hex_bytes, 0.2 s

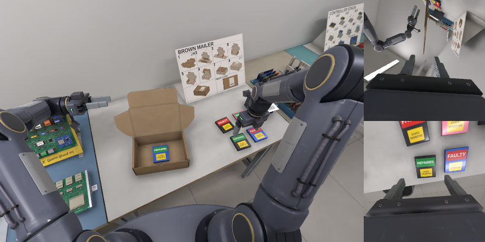R 283 632 439, 0 100 0, 94 1 33, 96. L -300 495 485, 99 1 16, -15 38 91, 44. Base. Head -10 52. Camera 1544, 0 79 61, 100 0 0

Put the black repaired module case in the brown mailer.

7EC8338028008008002007FF800805800800800988800800800800800
